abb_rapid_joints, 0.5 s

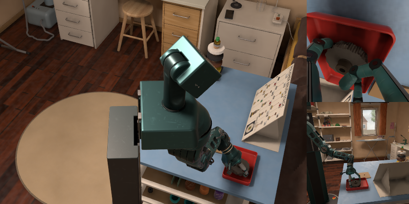R joints -61 25 47 -51 -82 -55, 392 331 17, 28 7 -96, -67 72 -14, 81, tips 0 -64 154, -19 -11 99, -53 30 155. Torso joints 769. Base. Camera -66 -735 1545, 4 71 -70, 100 -4 1
MoveAbsJ [-61.2,25.2,47.4,-50.6,-81.5,-55.2], vmax, fine, tool0;
g_MoveTo 81.0;
Set_thumb [0.0,-63.9,154.1];
Set_index [-18.7,-10.8,99.0];
Set_middle [-52.7,30.5,154.8];
Set_torso [768.8];
Set_base [0.0,0.0,0.0];

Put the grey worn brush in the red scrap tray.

MoveAbsJ [-61.2,25.3,47.1,-50.6,-81.5,-55.1], vmax, fine, tool0;
g_MoveTo 96.8;
Set_thumb [0.0,-72.9,151.1];
Set_index [-18.3,-11.2,99.0];
Set_middle [-65.0,37.1,153.3];
